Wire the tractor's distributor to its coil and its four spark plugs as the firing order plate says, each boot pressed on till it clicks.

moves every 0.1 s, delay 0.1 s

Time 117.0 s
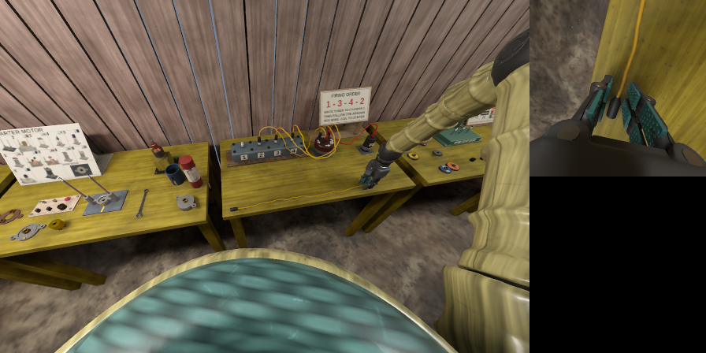C550 R633685390500600499480501598027e613524331

hold
hold
hold
hold
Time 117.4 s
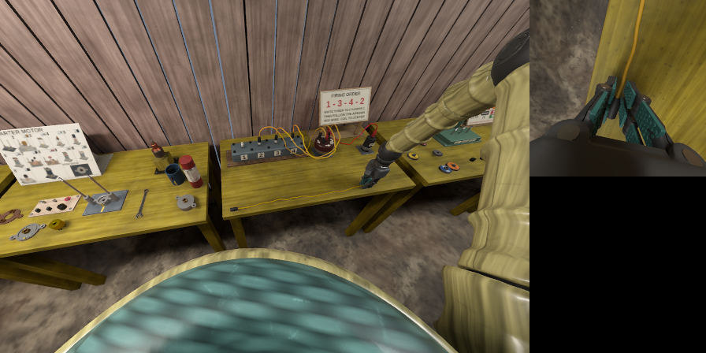C550 R632685390500600499480501598016e613524331

hold
hold
hold
R501500500
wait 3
R500496500500501501500
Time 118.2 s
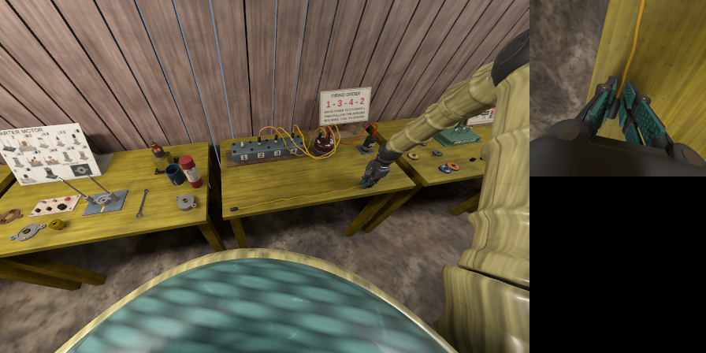C550 R633685390500600499480501598016e613524331

R499491500501502502500
R499484501502503505500
R498478501503505509500
R497474503504507513500
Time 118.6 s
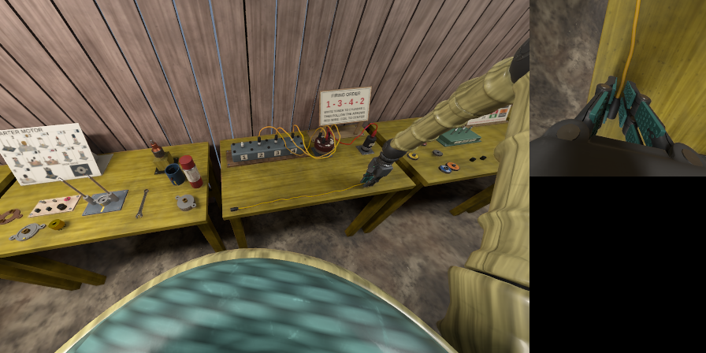C550 R633680390494600501484498599016e617521328

R497473505505508515500
R495473509506508516500
R494473510506508517500
R493474512505508517500
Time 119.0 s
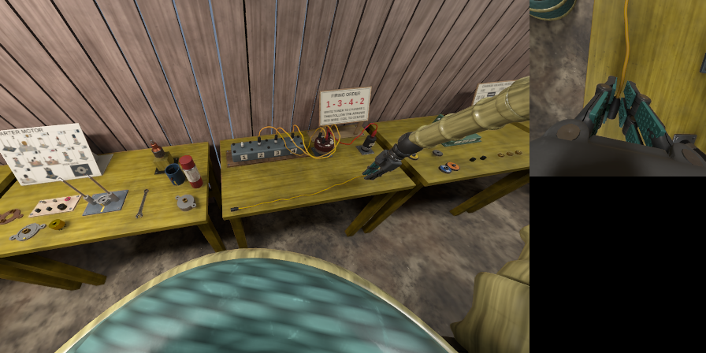C550 R630669393474596511497488599016e633519314

R492476514505509516500
R490478516506509516500
R489479517506509516500e531520475
R489480518506509516500
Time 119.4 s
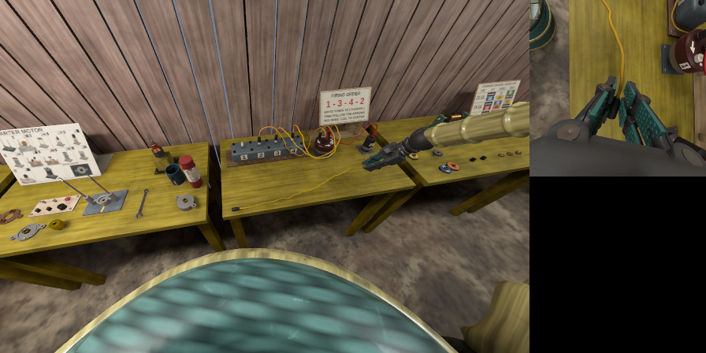C550 R627658400454586523514482597016e647523302

R489482519506508517500
R488484520506508517500
R487485522506509516500
R486486522506509516500
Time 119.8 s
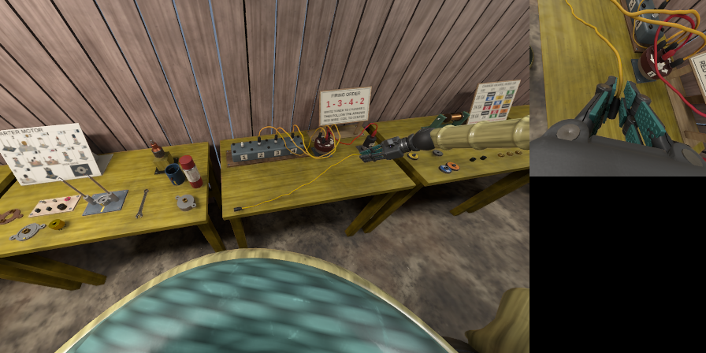C550 R622651408439570536531480593016e657533294

R486487522506509516500
R486489523506509516500
R485491523506509516500
R485492523506509517500
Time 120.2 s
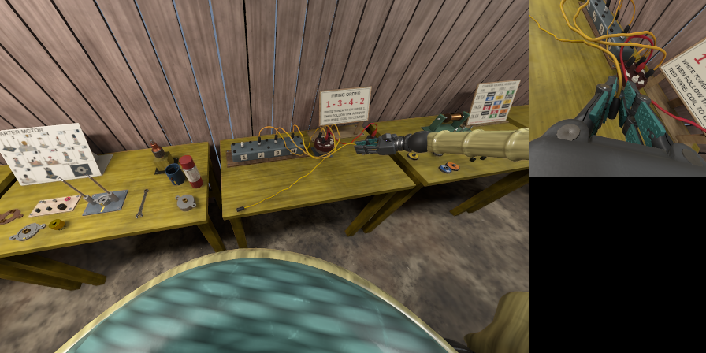C550 R616645419430551550547482586016e663545292

R485493523506509517500
R484495523506509516500
R484497523506509516500
R483499523506509516500
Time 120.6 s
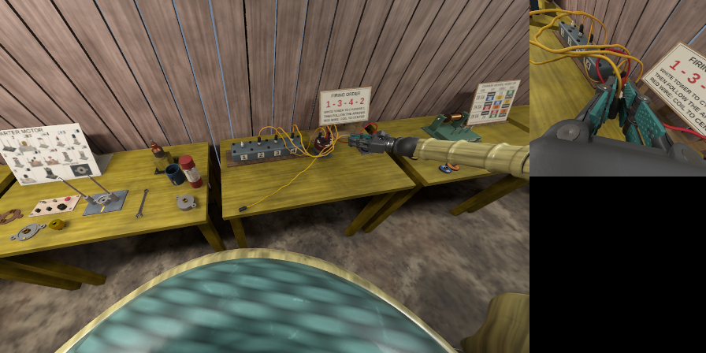C550 R609642429428530562562488578016e666560292

R483501523506509516500
R482503523505509515500
R482504522505508514500
R481506521504506510500
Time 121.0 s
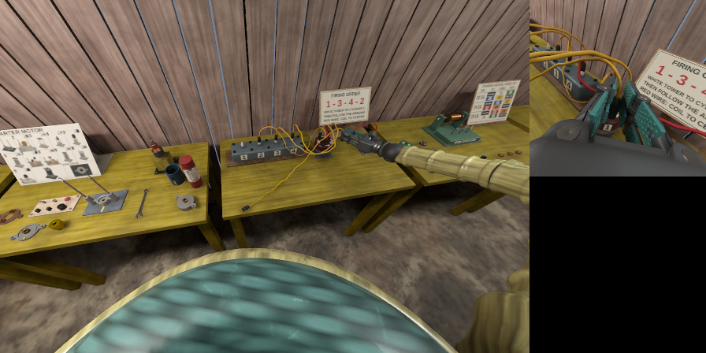C550 R602643439432508573573498569016e665576294

R482507519502504506500
R484506515501502503500
R489504510
R493502505
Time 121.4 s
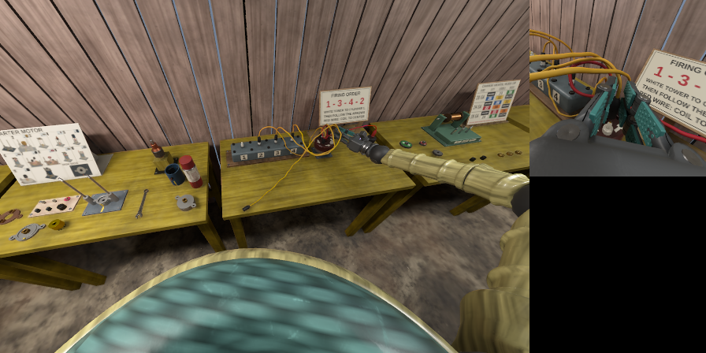C550 R596645447435501576576502565016e661586300

hold
hold
hold
hold
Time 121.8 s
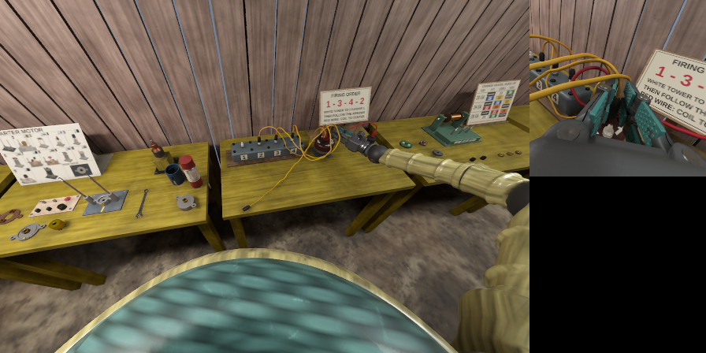C550 R595645448435501576576502565016e660587301

R499500500500500501500
hold
hold
R500502501
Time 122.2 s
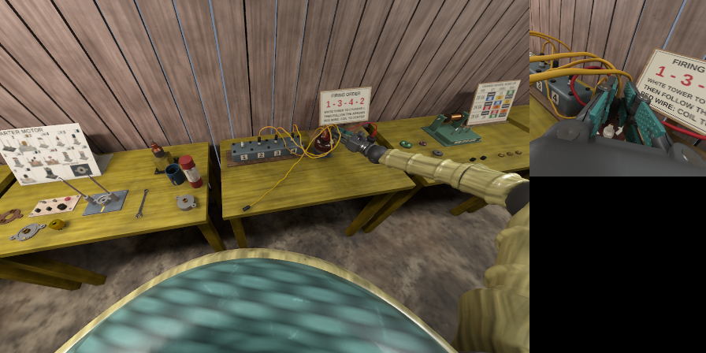C550 R595646448435500576576502565016e660588301

R501505501
R501509502
R501511502
R500512501
